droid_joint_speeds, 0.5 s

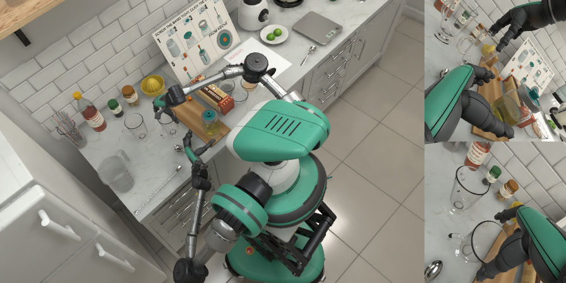R joints 111 19 -89 87 -112 81 -112, 577 19 1063, 0 0 -100, 100 3 0, 96, tips 15 -12 123, 24 105 125, 7 106 125, -10 40 66, -21 39 60. L joints 16 54 -42 141 -11 -26 143, 409 -4 1007, 20 -98 -8, -98 -20 1, 96, tips 15 10 123, 21 -104 125, 4 -104 125, -13 -104 121, -28 -103 103. Torso joints 233. Base. Camera -217 461 2229, 40 -33 -85, -78 -62 -12

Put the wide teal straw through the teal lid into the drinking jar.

[-0.03, 0.01, -0.03, 0.02, -0.03, -0.03, 0.03, 0.00, 0.000, 0.000, 0.000, 0.000, 0.000, 0.000, 0.000, 0.000, 0.000, 0.000, 0.000, 0.000, 0.000, 0.000, 0.000, 0.00, 0.00, 0.00, 0.00, 0.00, 0.00, 0.00, 0.01, 0.000, 0.000, 0.000, 0.000, 0.000, 0.000, 0.000, 0.000, 0.000, 0.000, 0.000, 0.000, 0.000, 0.000, 0.000, 0.000, 0.000, 0.000, 0.000]
